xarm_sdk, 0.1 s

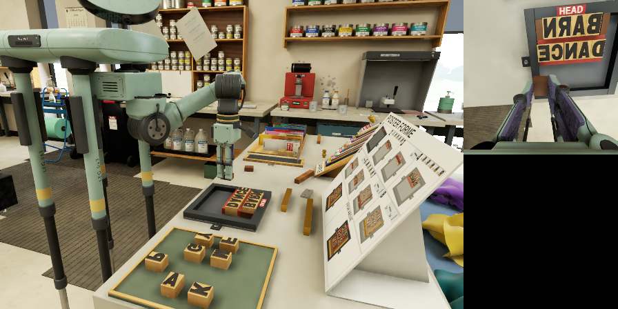R 528 -58 70, 0 1 -100, -8 -100 -1, 25. Base. Camera 787 -818 365, -29 91 -29, 95 31 2
arm.set_servo_cartesian([528.3, -58.2, 69.7, -179.7, 0.2, -4.7])
arm.set_gripper_position(179)
base.move(0.0, 0.0, 0.0)

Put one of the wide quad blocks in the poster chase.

arm.set_servo_cartesian([532.4, -81.9, 59.7, -180.0, -0.2, -0.2])
arm.set_gripper_position(139)
base.move(-0.1, 0.0, 0.0)
